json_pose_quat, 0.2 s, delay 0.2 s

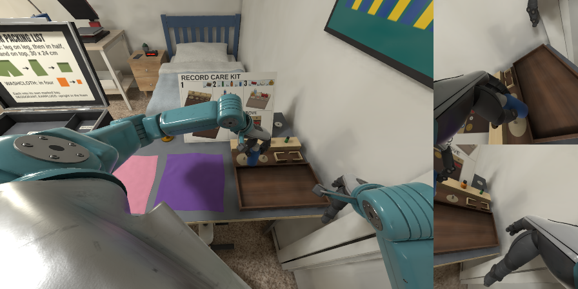R 459 -79 148, 1 0 -100, 100 0 1, 96, tips 15 -12 123, 21 106 124, 4 106 125. L 493 174 119, 0 0 -100, -88 48 0, 33, tips 16 -24 124, 22 -71 125, 4 -73 125. Base. Head 40 49. Camera 135 51 562, 51 43 -75, 64 -76 0
{"right": {"position": [0.459, -0.079, 0.148], "rotation": [0.001, 0.707, 0.707, 0.002], "gripper": 0.096, "thumb": [0.015, -0.012, 0.123], "index": [0.021, 0.106, 0.124], "middle": [0.004, 0.106, 0.125]}, "left": {"position": [0.493, 0.174, 0.119], "rotation": [0.002, 0.512, -0.859, 0.001], "gripper": 0.033, "thumb": [0.016, -0.024, 0.124], "index": [0.022, -0.071, 0.125], "middle": [0.004, -0.073, 0.125]}, "base": [0.000, 0.000, 0.000], "head": [0.700, 0.848]}

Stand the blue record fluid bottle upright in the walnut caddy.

{"left": {"position": [0.562, 0.236, 0.121], "rotation": [0.001, 0.603, -0.798, 0.001], "gripper": 0.019, "thumb": [0.017, -0.035, 0.121], "index": [0.021, -0.063, 0.123], "middle": [0.004, -0.069, 0.124]}, "head": [0.698, 0.846]}
